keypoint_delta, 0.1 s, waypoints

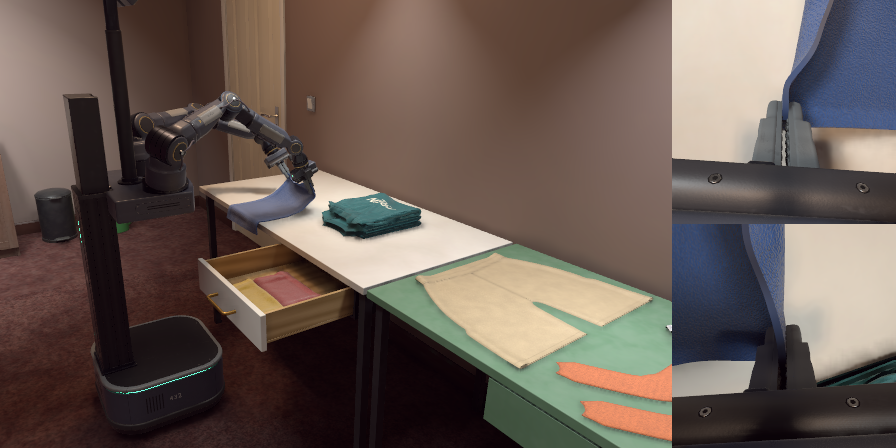R -96 620 2182, 31 92 22, 77 -38 52, 3. L -216 608 2394, 57 78 -26, -76 39 -52, 3. Base. Camera 1491, 1 33 94, 100 -2 0

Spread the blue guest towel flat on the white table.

R507505505503498501496502496 L508506506504499503497502498 B500500500
